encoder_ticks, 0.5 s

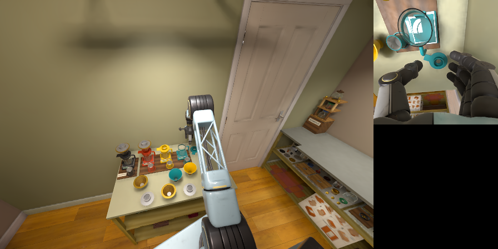R joints 19 55 -3 76 4 48 1, 821 -284 170, 1 1 -100, 91 -41 1, 63, tips 0 -44 176, 30 41 178, 0 42 178, -30 42 178. Torso joints 631. Base. Camera 18 163 999, 73 -38 -58, -46 -89 0
2266,2677,2019,2915,2092,2594,2059,63,0,-44,176,30,41,178,0,42,178,-30,42,178,631,0,0,2048

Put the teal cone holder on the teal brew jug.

2322,2775,2037,2846,2067,2571,1948,63,0,-44,175,30,41,178,0,42,178,-30,42,178,631,0,0,2048
